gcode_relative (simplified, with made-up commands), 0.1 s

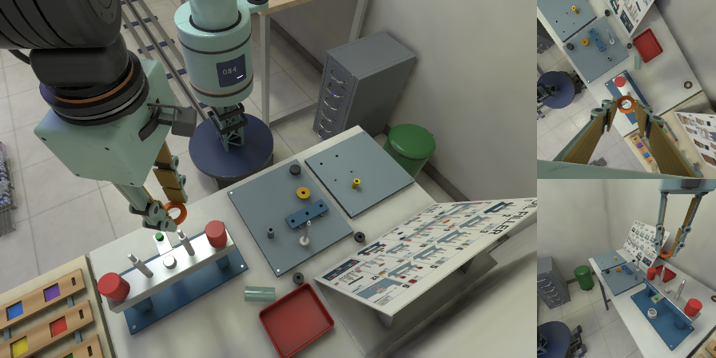R 835 -428 319, -1 2 -100, 75 -66 -2, 42. Base. Camera 1126 -412 764, -48 28 -83, 50 86 0

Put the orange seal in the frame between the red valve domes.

G91 G1 X2.2 Y-12.6 Z-15.5 A0.0 B0.0 C0.0 S36.2
